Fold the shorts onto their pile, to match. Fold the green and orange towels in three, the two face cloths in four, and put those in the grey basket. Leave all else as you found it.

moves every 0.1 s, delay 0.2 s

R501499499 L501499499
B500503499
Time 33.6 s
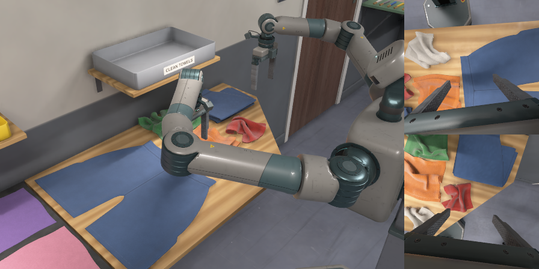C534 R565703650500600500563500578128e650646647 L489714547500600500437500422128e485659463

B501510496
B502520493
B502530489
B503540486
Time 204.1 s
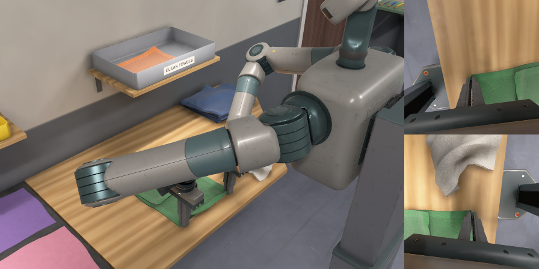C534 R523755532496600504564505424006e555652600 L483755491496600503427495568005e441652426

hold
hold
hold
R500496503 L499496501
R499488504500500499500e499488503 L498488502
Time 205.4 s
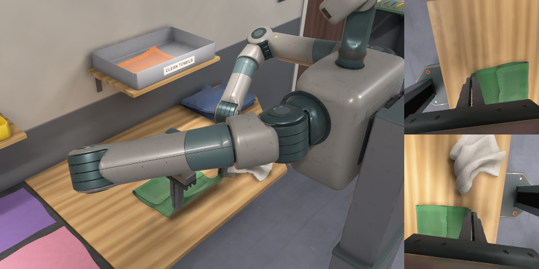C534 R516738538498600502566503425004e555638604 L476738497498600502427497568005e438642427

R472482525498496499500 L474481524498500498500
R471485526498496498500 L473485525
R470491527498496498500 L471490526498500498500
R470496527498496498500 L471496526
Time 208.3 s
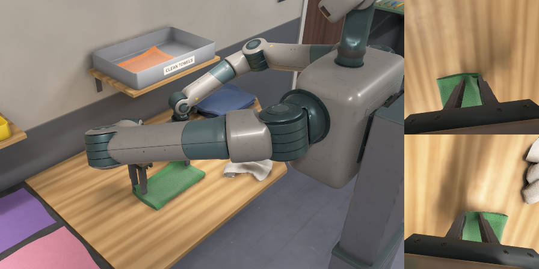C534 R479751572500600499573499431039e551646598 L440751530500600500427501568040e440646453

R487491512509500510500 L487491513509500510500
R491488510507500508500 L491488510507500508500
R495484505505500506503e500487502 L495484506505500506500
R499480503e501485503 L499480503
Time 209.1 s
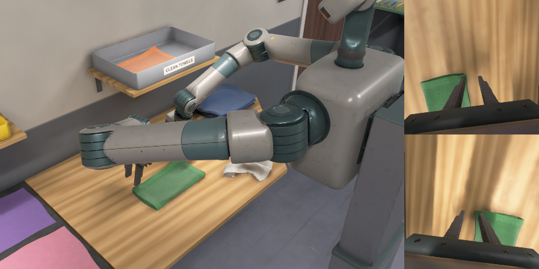C534 R472743578482597516571524434042e552637600 L434743536482597516429476566040e439642448

hold
hold
hold
R507499493 L508499496500500500503
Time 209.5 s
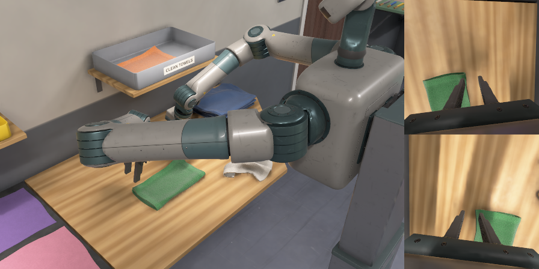C534 R472740578483597516571524434042e552635601 L434740536482597516429476566040e438640447

R513499486499500499503 L516499490499500499505
R522500476497500498500 L526500483498500497500
R528500469496500496503 L534500477496500496503
R532501465496500495500 L538501474495500495500
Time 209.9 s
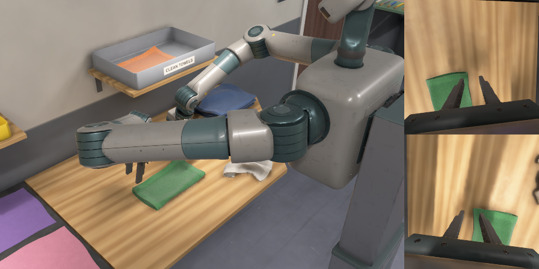C534 R474740575483597516571523433045e552635601 L436740534483597515429477566045e438640446

R533502464495500494500 L540502473495500495500e500501493
R535505465496500495500 L539505472496500495500e500501491
R535509467496500496500e500506499 L538508472497500496500
R532517471e499512497 L534516474
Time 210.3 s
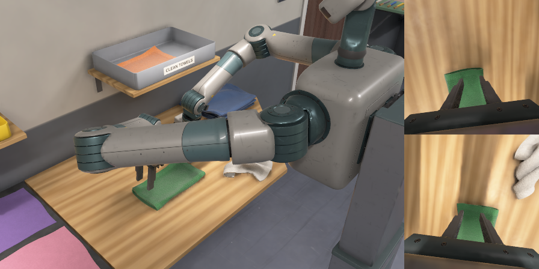C534 R484741563488599511572516433048e553635602 L448741525488599510428484567048e438640442

R527524477e499518496 L528524477498500499503
R518529485e498523494 L518529485499500499500
R509528493e498521494 L509528493
R503522499 L503522499
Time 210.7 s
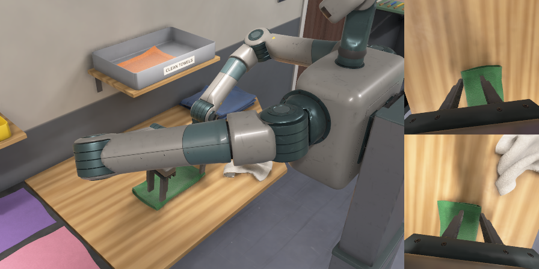C534 R494747553491599508572512432048e553638601 L459747516491599508427488568051e438643438

R501516501 L502516500
R502509500 L501508500
hold
hold
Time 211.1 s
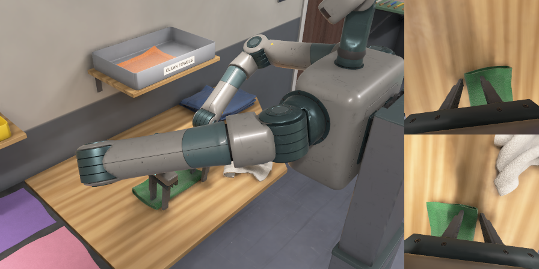C534 R495754552491599508572512432048e552644600 L460754515491599508427488568051e439648439

hold
R500501501500500499497 L500502501500500500497
R499501502 L499501502
R498501503499500499497 L498501502499500500497
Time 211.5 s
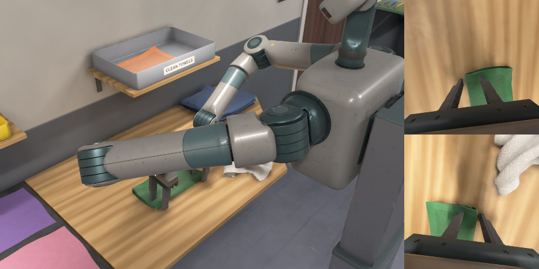C534 R495754552490599508572513432049e552645599 L460754515491599508427488568051e439648439

R498501504499500500500 L498501503
R498501504499500500497 L497501503499500499497
R497501504 L497501503
R497501504500500500497 L497501503500500499497
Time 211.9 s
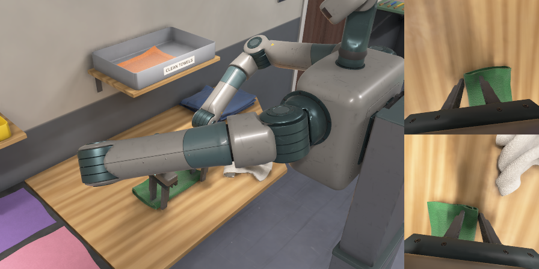C534 R494754553491599508573512432040e552644599 L459754516490599508427487568042e439648439

R497501504 L497501503
R497501504500500500497 L497501503500500500497
R497501505 L497501503
R497501505500500499497 L497501503500500500497
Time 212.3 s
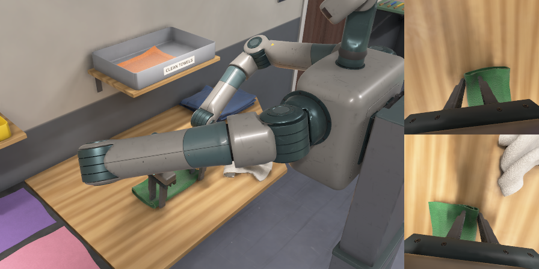C534 R493754554490599508573513432034e552644599 L458754517491599508427488568036e439648440

R498501505 L497501503
R499501503500500500497 L498501502499500500497
hold
R501501502500500500497 L500501501499500500497
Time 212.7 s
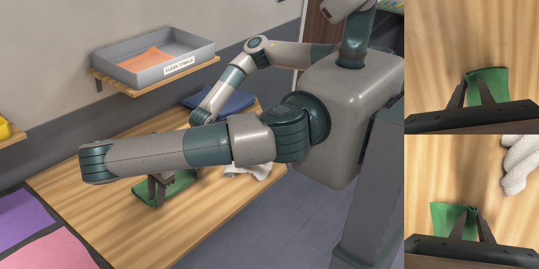C534 R491754555491599508573512432028e552644599 L456754518491599509427487568030e439648440

hold
R502501501500500499497 L501501500500500500497
hold
R502502501500500500497 L502501499500500500497
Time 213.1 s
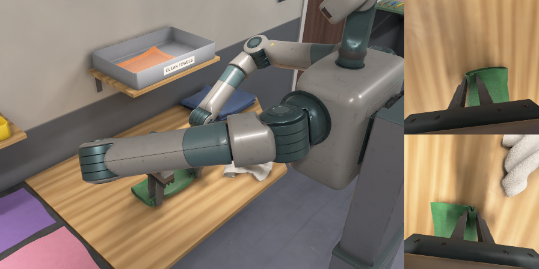C534 R491754555491599508573512432024e552644599 L456754518491599508427488568025e439648441

hold
R502502501500500500497 L502502499500500499497
hold
R502502501500500499497 L501502500499500499497
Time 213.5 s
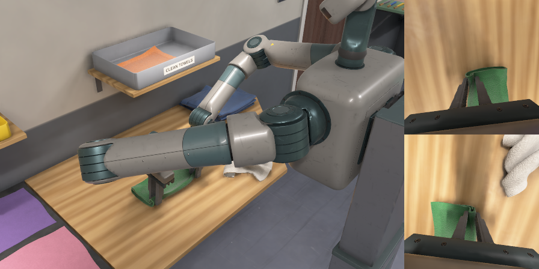C534 R491754555491599508573513433021e552644599 L456754518490599508427487568021e439648441

L501501500499500500500
R501502501500500500497 L501502500499500500497
hold
R501502501500501500497 L501502499500500500497
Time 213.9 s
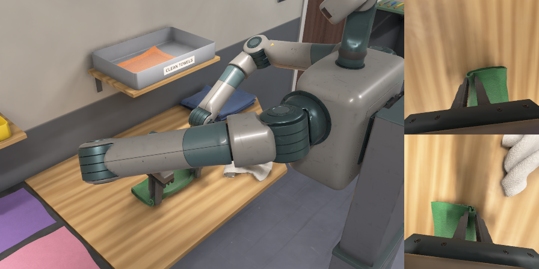C534 R491754555491599508573512433019e552644599 L456754518491599508427488568018e439648441

hold
R501502502500500500497 L501502500500500500497
L501502500
R502502502500500500497 L501502500500500500497
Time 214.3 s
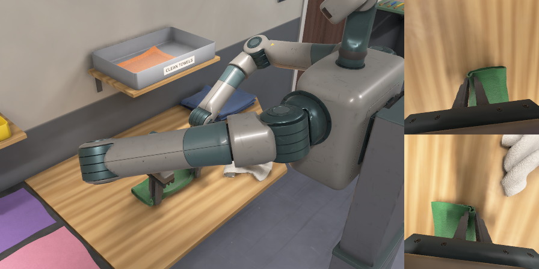C534 R491754555491599508572512432018e552644599 L456754518491599508427488568015e439648441

hold
R500496503500500499497 L499496502500500500497
R497487505 L497487504
R494473509500500500497 L495472508500500500497
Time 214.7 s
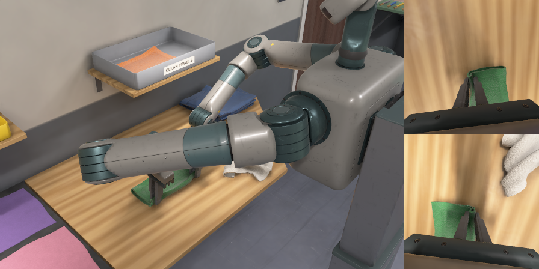C534 R491754555491599508572512432017e552644599 L456754518491599508427488568013e439648441

R493459511500500501497 L494458511500500500497
R494448512 L495447513e495469503
R496443513501500501497 L496444514501500501497
R498443514501500501500e507460510 L498444514501500502500
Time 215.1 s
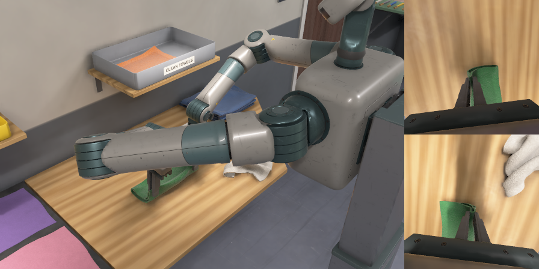C534 R489745558491599508573512432014e553639601 L454745521491599508427488568009e438644441

R501444515502500502497 L500444515501500502500
R503445514502500502500 L503444514501500502500
R506445514502500502497 L506444513502500502500
R509445513502500502500e510479507 L509444513502500503500e500471508
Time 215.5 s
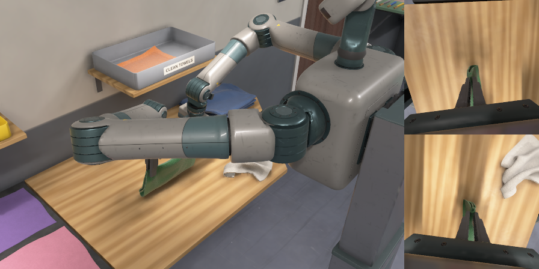C534 R488726563489599510572515433012e556626605 L453726526490599510428486567007e437634442

R510445513502500502500e518463510 L510445513502500503500e500470509
R512445513502500502500 L511445514502500503500e501470511
R512445515502501503500 L512446514502500503500e502472512
R512445514502500502500 L512445515e503471514
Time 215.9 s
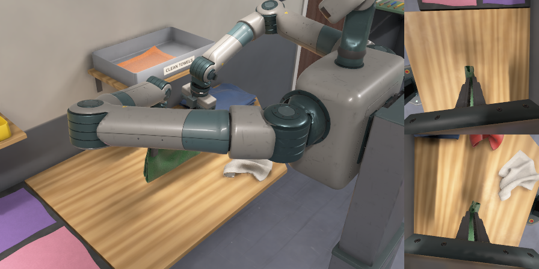C534 R490707567487598512572518433012e561615609 L456707530487598512428482567007e437624443

R512446515502500502500 L512445515502500502500e504471514
R512446515502500502500 L511445515502500502500e505471514
R512445515502501503500 L511445515503500503500e505471511
R511445514503500503500 L510445514503500504500e506471512
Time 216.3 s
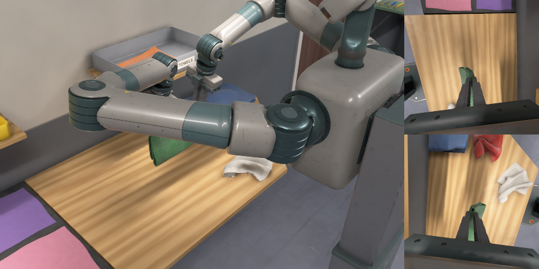C534 R494689572484598514571522434012e569600611 L460689535484598514428479567007e438613447

R509445514503500503500 L510445514503500504500e507470512
R508445515504500503500 L508445515503500504500
R507445515504500503500 L506445516503500504500
R506445516504500504500 L505445517503500504500
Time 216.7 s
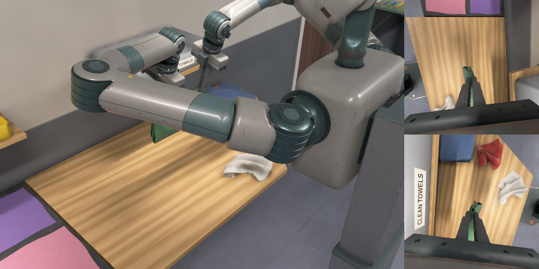C534 R498670577480596518570527434012e578589613 L463670540481596518429474566007e440603450

R505446517503500504500 L505445517504500504500
R503446518503501504500 L504446517504500504500e512471513
R502446519504501504500 L502446518504500505500
R500446520504500504500e517479495 L500447520504500505500
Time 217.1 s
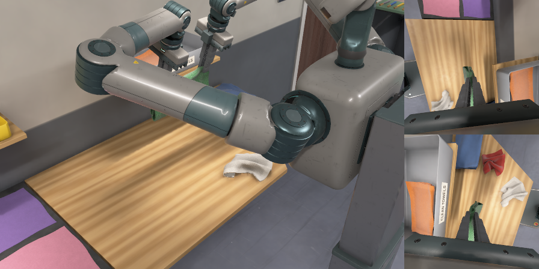C534 R499652583476595521569532435012e587580613 L464652546477595522431468565007e443593454

R498448523504500504500e516481495 L497447523504500505500
R494450526504500504500 L493450526504500505500
R489452528504500504500 L489452529504500504500
R483457531504500504500 L483457531504500505500
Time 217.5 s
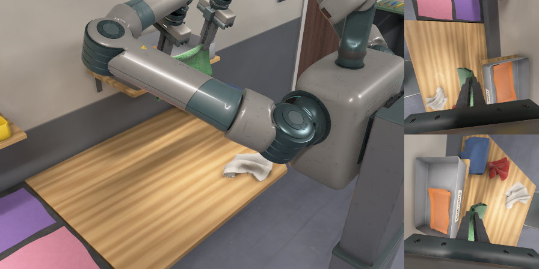C534 R499634590472592526568538437012e593573611 L464634553472593526432462563007e448583458

R478462534504500505500 L477462533504500505500
R472469536505500505500 L472469535505500505500e511490522
R468475537505501505500 L467475537505500505500
R464482537505501505500 L463482537505500505500
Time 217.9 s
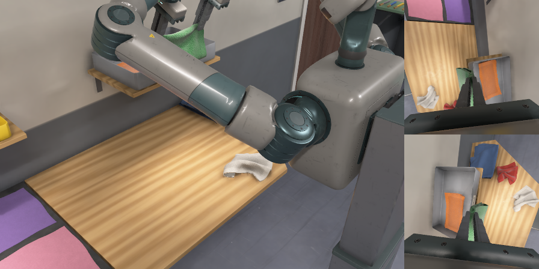C534 R493620601468590529566544439012e595569610 L458620564468590529434457562007e452578465

R462488537504500505500 L461488537505500506500
R460493537505500505500 L459494537505500506500
R459497538505500506500e473510493 L459498537505500507500
R459499537506500506500 L458500537506500507500
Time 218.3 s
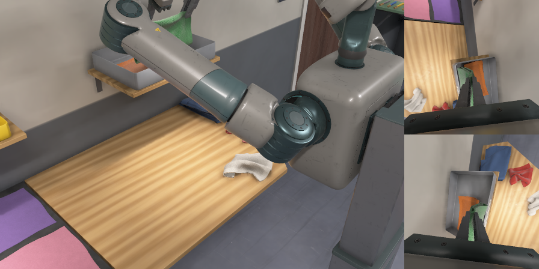C534 R481614614463587534563550441012e589570608 L446614577464587534437451559007e456576472

R459501537506500506500 L458502536506500507500e506512527
R463502531505500506500 L462502532505500506500
R469503526504500505500 L468503526504500505500
R478503519503500504500 L477503519503500504500
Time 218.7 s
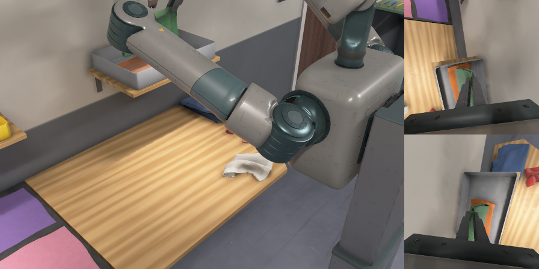C534 R467614628459582539560557444012e581573606 L432614591458582538440443556007e458580481

R485502513 L484502513503500503500
R491501507502500502500 L491500507
hold
hold
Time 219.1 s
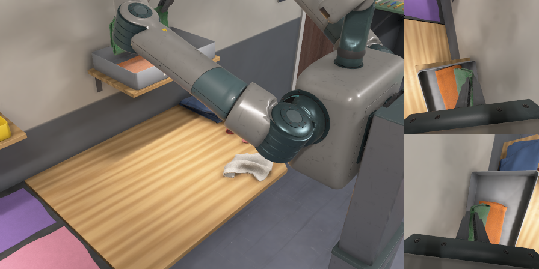C534 R459616635456580541558560445012e574577605 L424615598456580541442440555007e460583487

L501499499501500501500
hold
hold
hold
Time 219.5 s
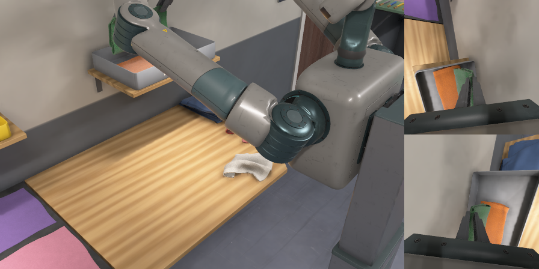C534 R459616636455579542558561446012e573578604 L424615598455579542442439554007e460583488

hold
R501498498 L500499497
hold
hold
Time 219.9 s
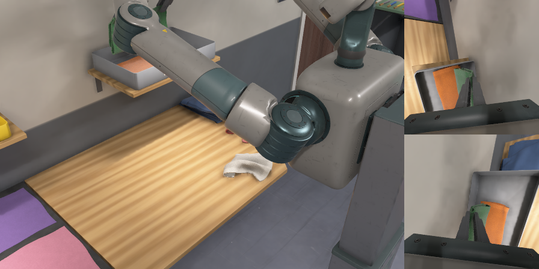C534 R459616636455579542558561446012e573578604 L424615598455579542442439554007e460583487

hold
hold
hold
hold
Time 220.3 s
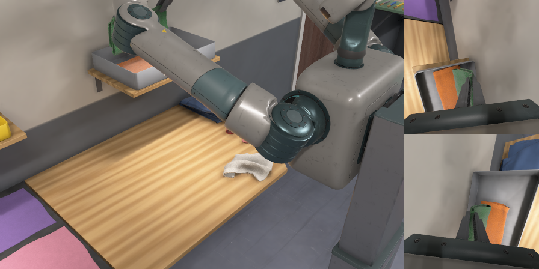C534 R459615635455579542558561446012e573578604 L423615598455579542442439554007e459583487

hold
hold
hold
hold
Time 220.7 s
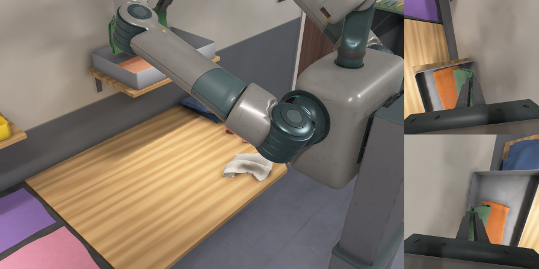C534 R459615635455579542558561446012e573578604 L423616598455579542442439554007e459584487

hold
hold
hold
R497501502 L497501502
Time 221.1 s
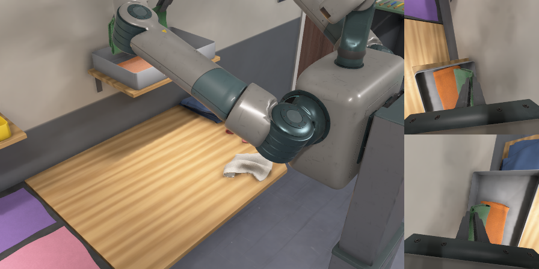C534 R459615635455579542558561446012e573578604 L423616598455579542442439554007e459583487

R493504507501500501500 L492503507501500501500
R486508513502500502500 L485508513502500502500
R481512517502500503500 L481512518502500503500
R479517519502501503500 L479516519502500504500
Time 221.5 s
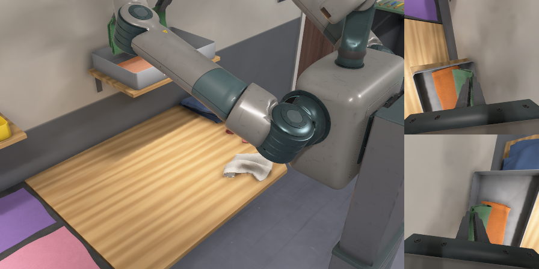C534 R457616637454579542557562446012e572578604 L422616599455579542442438554007e460584488

R480520518503501503500 L480520518503500504500
R484525515 L484524514
R488527510503500502500 L488528510e500519511
R495530504 L495530503
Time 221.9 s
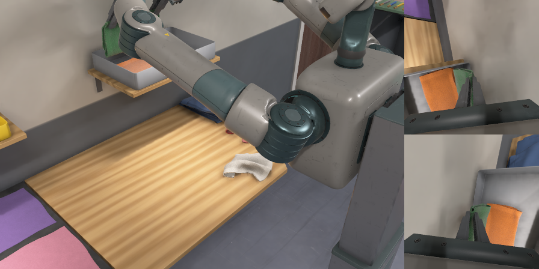C534 R450623644453576544555565448012e567584603 L415622607452576544445435552007e461589494

R502531498500500501500 L502531498
R510531492498500499500 L509531492499499499500
R514529488497500497500 L514529488498500498500
R517527484496500496500 L517527484497500496500
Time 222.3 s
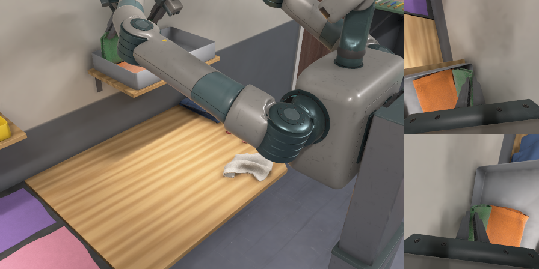C534 R448633646452575545555566448012e565589605 L413633608452575545445434552007e460594494

R520526483496500495500 L519526482496500495500
R521525482495500495500 L520525482496500495500
R521525482495500494500 L521524482495500495500e495506494
R521524482495500494500 L521524481495500495500
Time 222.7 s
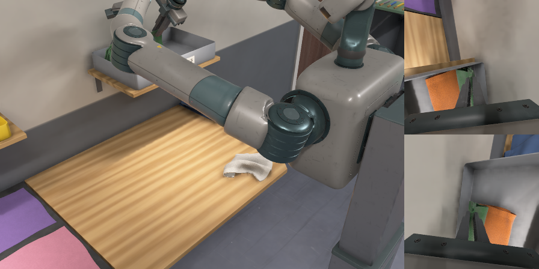C534 R453643641455579542557561446012e569592608 L418643603455579542442439554007e456598490

R521524481495500494500 L522524481495500494500
R521523481495500495500 L521524481495500494500
R521522482495500495500 L521523481495500494500
R519519484496500495500 L519519484496500495500
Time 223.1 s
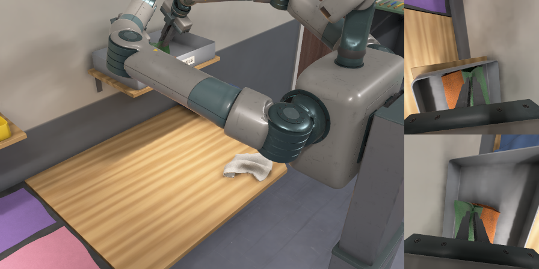C534 R460651634460584537561554442012e572593611 L425651597460584537439445557007e453599487

R516516486497500496500 L516514487497500496500
R512511489498500497500 L512510490497500497500
R509507492498500498500 L509507492
L506504495498500498500
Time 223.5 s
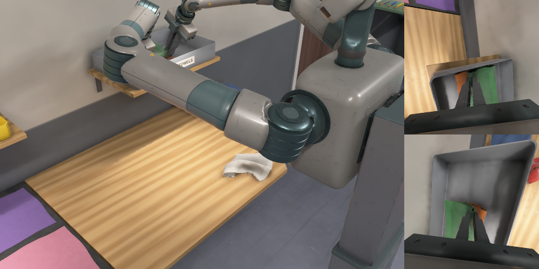C534 R465658629464587533564549440012e575595613 L430658592464587533436451559007e451602484

R503501498499500499500 L503501497
hold
hold
hold
